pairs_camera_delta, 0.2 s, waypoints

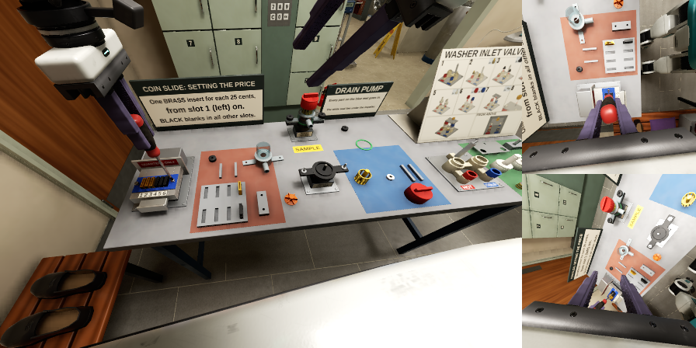R 77 -179 273, -42 17 89, 33 94 -2, 54. L -246 -77 365, 0 62 79, 17 77 -61, 29. Base. Head -13 52. Camera 451, 0 -62 -78

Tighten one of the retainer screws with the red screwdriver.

R: position x=+0 y=-1 z=+0 rotation rx=+0.0 ry=-0.1 rz=-0.1 | L: position x=-2 y=+2 z=+3 rotation rx=-0.6 ry=+18.0 rz=+22.7 grip=-29 | base forward=+0 left=+0 turn_left=+0.0
